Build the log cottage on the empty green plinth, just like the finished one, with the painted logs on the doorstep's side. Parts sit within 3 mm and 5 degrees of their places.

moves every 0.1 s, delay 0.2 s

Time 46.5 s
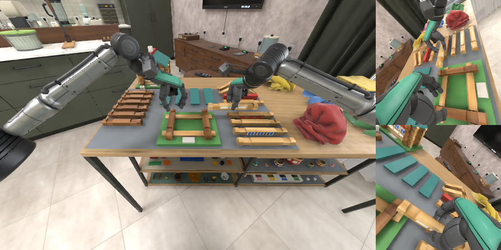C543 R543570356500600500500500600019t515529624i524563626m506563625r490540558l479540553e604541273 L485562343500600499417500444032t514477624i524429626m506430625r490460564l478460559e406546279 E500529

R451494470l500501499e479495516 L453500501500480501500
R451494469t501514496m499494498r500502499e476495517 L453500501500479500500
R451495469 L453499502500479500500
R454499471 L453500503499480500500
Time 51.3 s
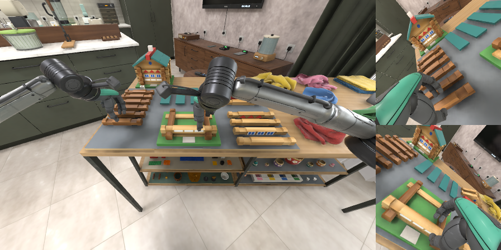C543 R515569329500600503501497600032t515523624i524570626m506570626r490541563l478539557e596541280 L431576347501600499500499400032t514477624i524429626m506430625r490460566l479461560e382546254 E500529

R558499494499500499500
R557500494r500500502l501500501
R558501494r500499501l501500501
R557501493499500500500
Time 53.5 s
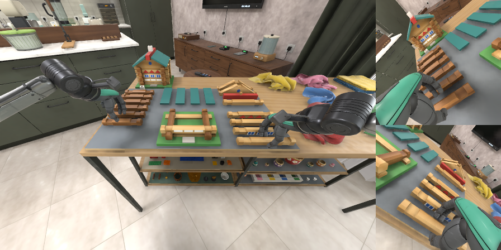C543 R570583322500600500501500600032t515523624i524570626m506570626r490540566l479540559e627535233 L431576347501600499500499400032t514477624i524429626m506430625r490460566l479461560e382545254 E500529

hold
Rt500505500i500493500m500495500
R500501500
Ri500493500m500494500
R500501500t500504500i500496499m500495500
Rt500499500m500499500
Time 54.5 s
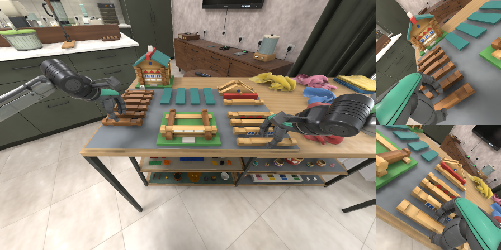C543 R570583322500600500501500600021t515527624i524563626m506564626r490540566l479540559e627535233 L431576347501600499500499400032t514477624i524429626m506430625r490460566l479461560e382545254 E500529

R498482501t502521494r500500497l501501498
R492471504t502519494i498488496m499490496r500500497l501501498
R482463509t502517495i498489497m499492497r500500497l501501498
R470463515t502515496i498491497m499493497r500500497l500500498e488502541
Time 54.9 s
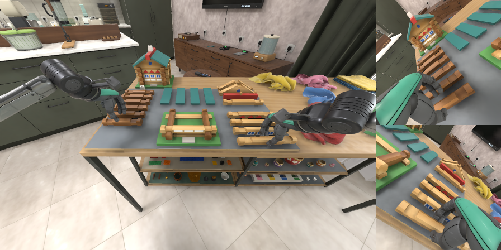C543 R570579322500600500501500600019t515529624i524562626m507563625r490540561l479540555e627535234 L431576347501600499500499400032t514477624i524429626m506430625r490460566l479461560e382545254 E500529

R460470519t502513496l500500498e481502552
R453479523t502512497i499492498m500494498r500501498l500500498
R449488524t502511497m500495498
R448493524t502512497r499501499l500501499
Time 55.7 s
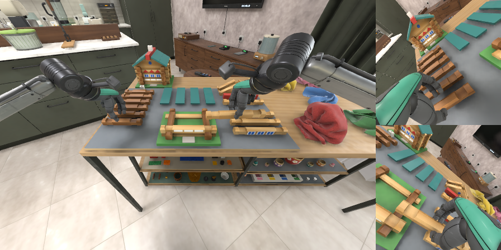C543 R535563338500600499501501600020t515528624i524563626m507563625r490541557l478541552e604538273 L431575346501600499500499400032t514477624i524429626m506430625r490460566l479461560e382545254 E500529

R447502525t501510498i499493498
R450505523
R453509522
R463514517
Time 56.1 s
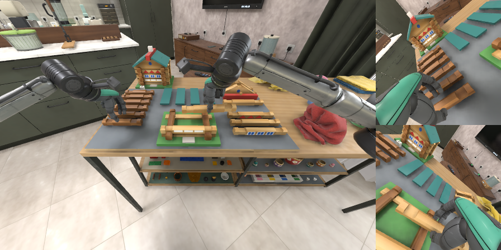C543 R514565348501600499501501600020t515528624i524562626m507563625r490543556l478542551e585538286 L431576347501600499500499400032t514477624i524429626m506430625r490460566l479461560e382545254 E500529

R477517511e479503507
R490515506m499496499
hold
Ri499494498
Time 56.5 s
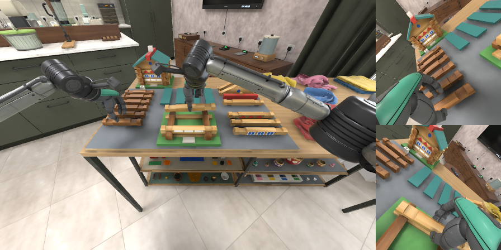C543 R501570354501600500501500600020t515528624i524562626m506563625r490543556l478542551e575539289 L431576347501600499500499400032t514477624i524429626m506430625r490460566l479461560e382545254 E500529

Rt502510498
R500500499t502509498
Rm500497498 L500501500
R501502501499501501500 L500508500
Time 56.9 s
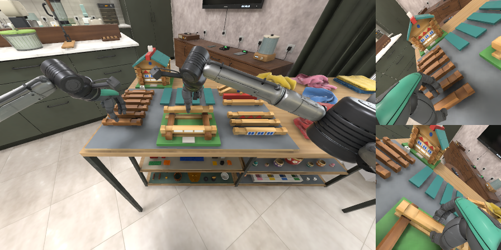C543 R501571355500600500501500600020t515528624i524562626m506563626r490543556l478542551e575539289 L431576347501600499500499400032t514477624i524429626m506430625r490460566l479461560e382545254 E500529

R501505502 L500515500
R501507501499501501500t501511497m500496499 L500517499
R500508500t501512497i499493498 L500515499
R500506500 L500509499
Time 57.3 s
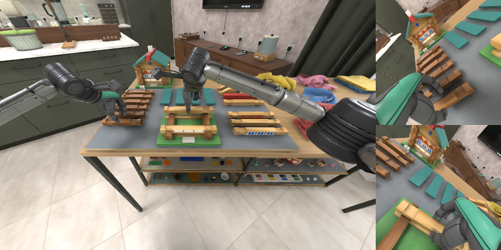C543 R501573355499600499502501600020t516528625i524563626m506563625r490543556l478542551e575540289 L431580347501600499500499400032t514477624i524429626m506430625r490460566l479461560e382546253 E500529

R500505500m500495498
R500503499
hold
R500500500
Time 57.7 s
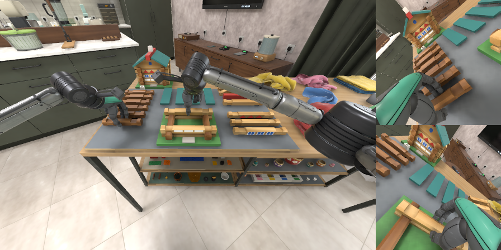C543 R501576355499600499502501600020t515528624i524563626m506563625r490543556l478542551e575541289 L431583347501600500500500400032t514477624i524429626m506430625r490460566l479461560e382547253 E500529

hold
Lm500499500
Rt501505499i499496499m500498499 Lt501496500i499507499m500504500
R500500500t501500500i500499500m500499500 L500501501
Rt500499500i500501500m500501500 Li500506500m500504501
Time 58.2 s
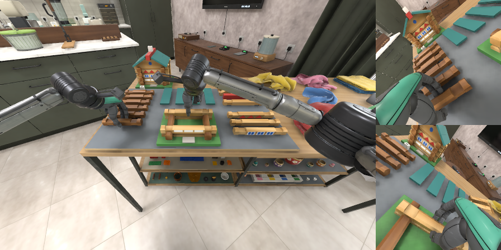C543 R501576355499600499502501600020t515528624i524563626m506563625r490543556l478542551e575541289 L431583346501600500500500400032t514477624i524429626m506430625r490460566l479461560e382547253 E500529

Rt500499500i500502500m500502500 L500501500t500497500i500504500m500505500
R500499499t500498500i500503500m500503500 Li500499500
R500498499t500497500i500503500m500503500 Lt500501500i500501499m500501499
R502492499t500496500i500507500m500505500r500499504l500499503 L500499499t501489497i499507498m500505497r500500499l500500499
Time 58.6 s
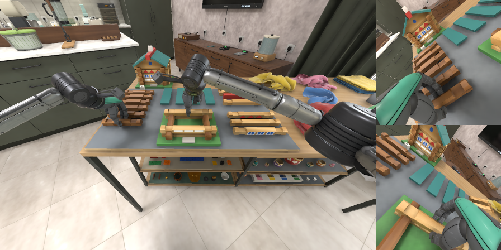C543 R501576355499600499502501600023t516526625i524565626m506565625r490543556l478542551e575541289 L431583347501600499500499400022t515473624i524436626m506436626r490460566l479461560e382547253 E500529

R507484499t500498500i499505499 L500498499t502478493i498513497m500511496r500500497l500500497
R519478496r500498507l501498506 L502493500500501500500t503469488i498515495m499514494l501500497
R536478493r500500504l501499503 L504484500500503500500t503471489i498515495r500500497
R549484490r500501503l500500502e542494483 L509478499500508500500r500500497l501499497
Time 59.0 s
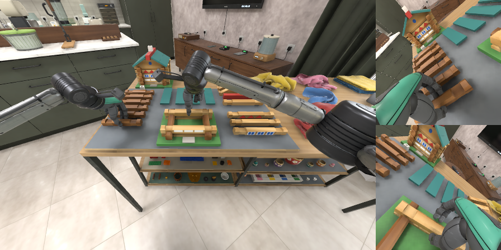C543 R502573355499600499502501600032t515523625i524570626m506570625r490542559l478541553e576540289 L431583346501600499500499400019t515472624i524437625m506437625r490460565l479461559e382547253 E500529

R556491488i500499500r500500502l500500502 L514477498500515500500t503475491i498514495m500513495
R558497487500500499500 L518480498500519500500t502477493i498512496m500511496r500500497l500500498
R558501487 L520484498500520500500t502480494i498511497m500510497r500500497l500500498
R558502487r500499501l500500502 L522486498501520500500t502483495i498510497m499509497l500500498
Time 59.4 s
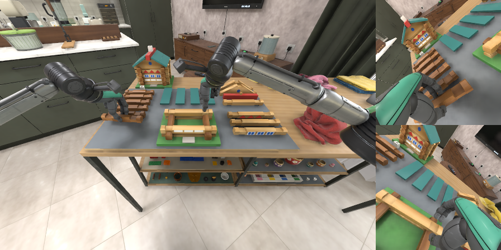C543 R522566351499600499502501600032t515523625i524570625m506570625r490542564l478540557e595539280 L435575346501600499486499401018t515471624i524438625m506437625r490460561l479460555e382546255 E500529

R558503485500499500500r500499501e541498461 L523488497500520500500t502485496i499509498m499508497r500499498l500499498
R557503483r500499501 L524490497500520499500t501487496i499508497m499507497
R556503480r500500501 L524491497500520499500t501488497i499507498m500506498r500499499l500499499
R553506479l501500500 L524492497500520500500t501489497i499506498m500505498r499499499l500499499
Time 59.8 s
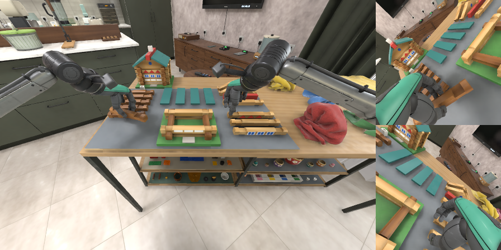C543 R543567346499600500502500600032t515523625i524570625m506570625r490541565l478539559e608539269 L443571345500600499462499408019t515471624i523437626m506437626r490460558l479460553e384546258 E500529

R548511478499500499500 L525492497500520500500
R537515481 L525493498500520500500r500499499l500499499
R522518487 L525494497500520499500t501488497r500499499
R510515494500499500500 L524495497500520499500i499507498r500498499
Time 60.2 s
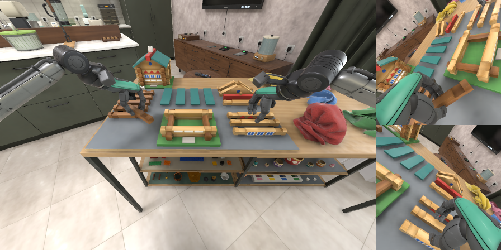C542 R564570338499600500501500600032t515523625i524570625m506570625r490540566l479539559e621538251 L453568344500600499438499422019t515472624i524437625m506437626r490459557l478459552e388546263 E500529

R503509498 L524495497500520500500t501487497
L525495498500520500500e516497517
L526495497500520500500
L525495497500520500500
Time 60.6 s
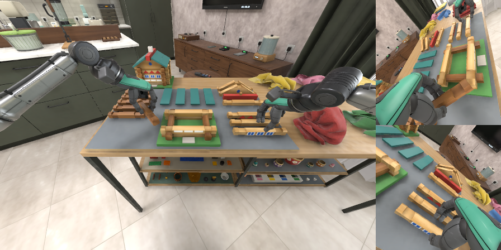C542 R570576334500600500500500600032t515523625i524570625m506570625r490540566l479539559e624538244 L463565343500600499418500442019t515472624i524437625m506437626r490457556l478458551e394547269 E500529

L525496497500520500500
L525498497500520500500
L525501497500520500500t501489497
L522505497500519500500
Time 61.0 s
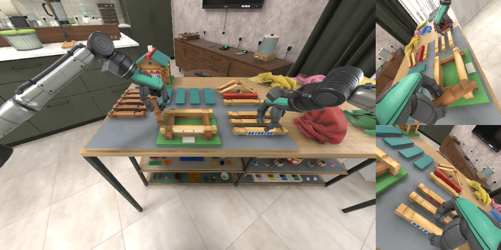C543 R570576334500600500500500600032t515523625i524570625m506570625r490540566l479539559e624538244 L474563342500600499404499471019t515472624i524437625m506437626r490457556l478458551e404546278 E500529

L517511498500517500500
L510511499500513499500
L504507499
hold
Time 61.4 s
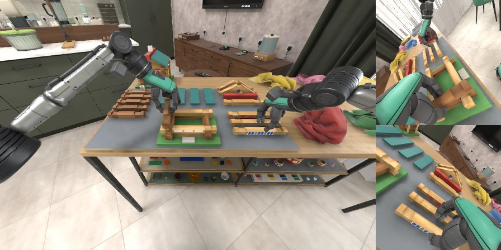C543 R570576334500600500500500600032t515523625i524570625m506570625r490540566l479539559e624538244 L482566341499600499400499496019t515472624i524437625m506437626r490457556l478458551e411547282 E500529

hold
hold
R500500500 L501503500500500502500
L502507500500500503500
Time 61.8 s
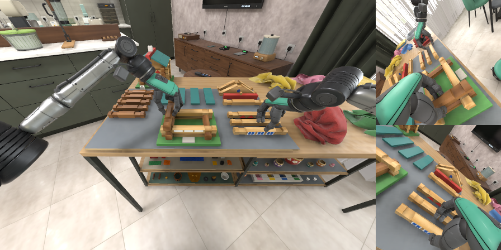C543 R570576334500600500500500600032t515523625i524570625m506570625r490540566l479539559e624538244 L483567341500600499400500500019t515472624i524437625m506437626r490457556l478458551e412548282 E500529

L502509500500500503500t501488497
L501509500
L500507500
L500505499
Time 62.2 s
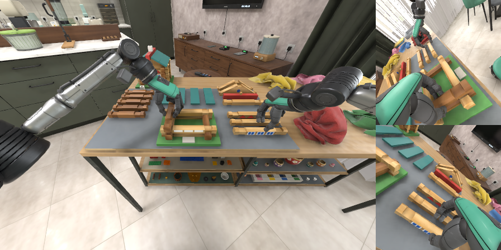C543 R570576334500600500500500600032t515523625i524570625m506570625r490540566l479539559e624538244 L483570341497600499400497500019t515472624i524437625m506437626r490457556l478458551e412548282 E500529

hold
L500501500
L500500500
hold
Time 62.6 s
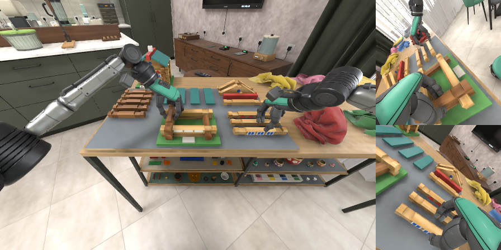C543 R570576334500600500500500600032t515523625i524570625m506570625r490540566l479539559e624538244 L483572341497600499400497500019t515472624i524437625m506437626r490457556l478458551e412549282 E500529

hold
Lt501494499i500503499m500502499
L500501500t500501500i500501500m500501500
Li500499500m500499500
L500500500t500501500i500498500m500498500
L500498500t500502500i500497500m500497500
L500496500t500503500i500497500m500497500
L500488499501498500500t500504500i500494500m500494500r500502504l500501503
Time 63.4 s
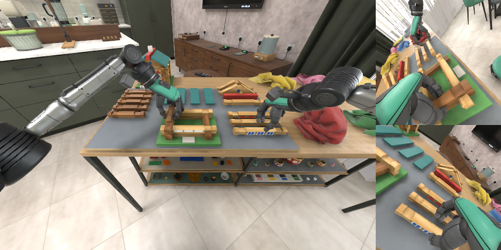C543 R570576334500600500500500600032t515523625i524570625m506570625r490540566l479539559e624538244 L483572341497600499400497500023t515474624i524436626m506435626r490457556l478458551e412549282 E500529

L500480500501494500500t500502500m500496500r500501503
L495476502500488500500i500497500r500502507l501502506
L490480504500483500500l500501503e487489495
L482488506500481499500r500500504l500500503
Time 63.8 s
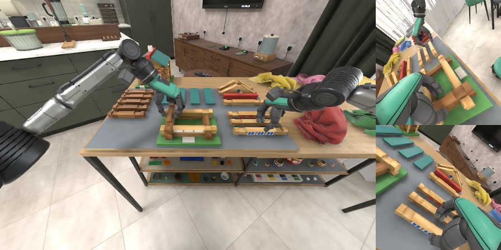C543 R570576334500600500500500600032t515523625i524570625m506570625r490540566l479539559e624538244 L483567341497600500400497494032t515477624i524430626m506430626r490458559l478459554e411547282 E500529

L476496508500480499500r500500502l500500502
L472501509500480499500r500500502
L472503509501480500500
L473504509501480500500r500500502l501500501
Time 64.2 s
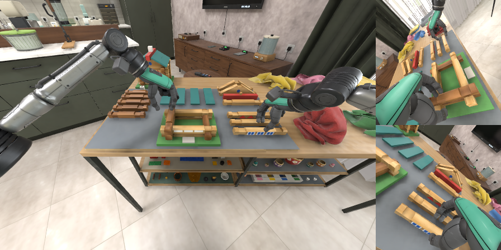C543 R570576334500600500500500600032t515523625i524570625m506570625r490540566l479539559e624538244 L476563344498600499405498468032t515477624i524430626m506430626r490459564l478460558e404545278 E500529

L473503509500480500500
L473503509500480500500
L473504509500480500500l500501501
L474504509501480500500
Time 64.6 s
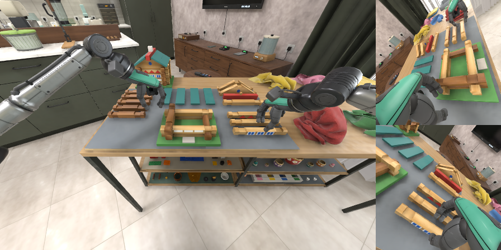C543 R570576334500600500500500600032t515523625i524570625m506570625r490540566l479539559e624538244 L466564347498600499416498446032t515477624i524430626m506430626r490459566l479460559e399545274 E500529

L473503509501480500500
L473503509500480500500
L473503509500480500500
L473504509500480500500e491496491
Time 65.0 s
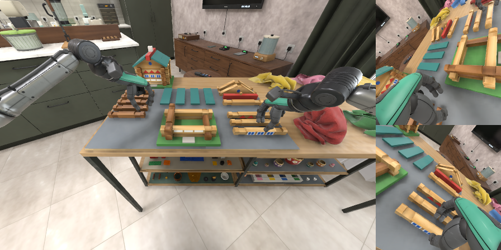C543 R570576334500600500500500600032t515523625i524570625m506570625r490540566l479539559e624538244 L455566351499600499434499424032t515477624i524430626m506430626r490459566l479461560e393545269 E500529

L474504509501480500500
L473504509501480500500
L474506508500480500500
L474509508500479500500
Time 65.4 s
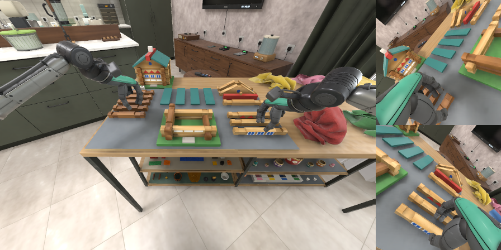C543 R570576334500600500500500600032t515523625i524570625m506570625r490540566l479539559e624538244 L443568356500600499461499408032t515477624i524430626m506430626r490459566l479461560e389545265 E500529

L477512508500480500500
L482515506500482500500
L488516504500485500500
L494511501500490501500
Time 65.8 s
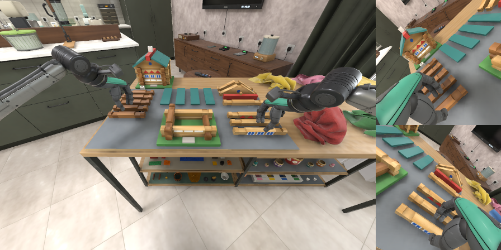C543 R570576334500600500500500600032t515523625i524570625m506570625r490540566l479539559e624538244 L434571358501600499486499401032t515477624i524430626m506430626r490459566l479461560e388545264 E500529

hold
hold
L501499500
hold
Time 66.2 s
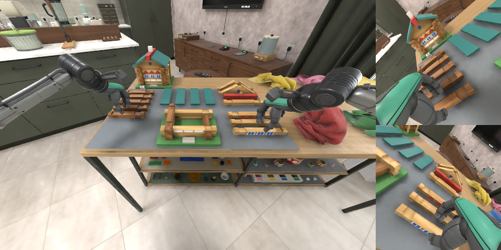C543 R570576334500600500500500600032t515523625i524570625m506570625r490540566l479539559e624538244 L431576359501600499501499400032t515477624i524430626m506430626r490459566l479461560e388546263 E500529

hold
L500508500
L501515500
L500519499
L500516499
